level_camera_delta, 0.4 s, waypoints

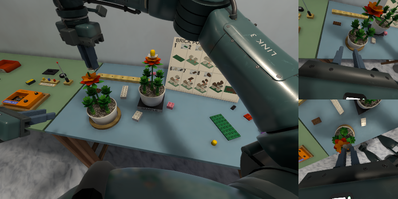R -188 209 373, 0 100 0, 92 0 -39, 14. L -330 317 249, 28 61 74, 94 -1 -35, 30. Base. Head -19 45. Camera 497, 0 71 71, 100 0 0

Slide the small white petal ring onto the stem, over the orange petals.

R474510505500501500486 L500500500 B500500500
